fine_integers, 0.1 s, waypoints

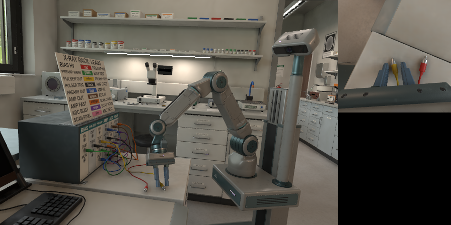R 534 224 21, -6 44 -90, 99 14 0, 26. Base. Camera 711 1079 439, -21 -97 -15, -98 21 6
53411,22429,2086,-18186,-20865,-4273,2645,0,0,0

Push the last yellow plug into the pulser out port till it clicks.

53380,22419,2159,-18186,-20867,-4276,45,37,0,-6
